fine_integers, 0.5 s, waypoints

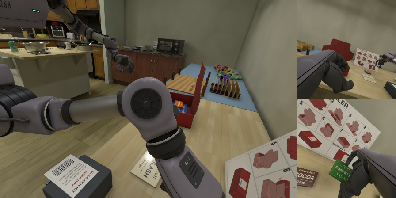R 580 -406 948, 0 0 -100, 76 -65 0, 31, tips 15 15 113, 24 77 112, 5 45 63, -12 43 56, -28 40 51. L 380 250 1046, 6 -86 -50, -96 9 -26, 33, tips 15 -23 124, 23 -71 125, 5 -71 125, -13 -71 122, -33 -72 109. Base. Camera 477 -543 1241, 7 90 -44, 100 -4 7
58040,-40647,94777,28560,13044,7,3091,1460,1507,11288,2361,7739,11248,500,4458,6329,-1175,4268,5597,-2773,4013,5119,37994,25007,104586,14331,-18252,11046,3315,1461,-2285,12431,2266,-7116,12492,500,-7084,12514,-1293,-7122,12193,-3323,-7167,10940,0,0,0

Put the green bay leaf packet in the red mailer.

58098,-40598,94735,28563,13047,12,1640,1581,2138,11201,2261,7083,11045,500,4460,6321,-1156,4203,5601,-2752,4020,5113,38000,25072,104603,14334,-18257,11042,3335,1467,-2268,12433,2305,-7067,12490,500,-7087,12510,-1285,-7126,12190,-3287,-7119,10940,613,6751,333
